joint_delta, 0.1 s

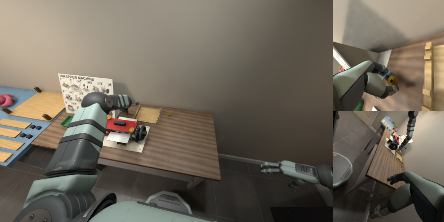R joints 117 105 82 117 84 -30 -136, 300 -393 189, 0 0 -100, 42 91 0, 79, tips 13 -7 104, 20 85 106, 5 85 105, -9 34 55. L joints 100 18 9 60 32 -5 20, 622 422 31, 0 0 -100, -60 -80 0, 20, tips 13 -23 104, 20 -56 106, 5 -55 105, -8 -34 51. Torso joints 815. Base. Camera 132 13 685, 65 12 -75, 18 -98 0

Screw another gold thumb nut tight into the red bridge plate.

R500501500500500500500501t500500500i500499500m500500500r500500500 L567507494553516492490485t501485496i499510498m500507498r500500499 B500500500
